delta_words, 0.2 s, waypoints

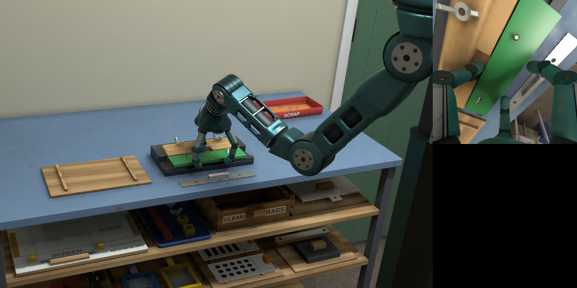R 31 733 1469, -2 100 5, 40 6 -92, 80, tips 0 -47 153, 42 24 153, -42 24 153. Base. Camera 772, 3 43 90, 100 -7 0

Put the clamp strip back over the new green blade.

R right 10 up 20 near 30 tipaway 0 close 23t500513500i489494500m512494500 B500500500
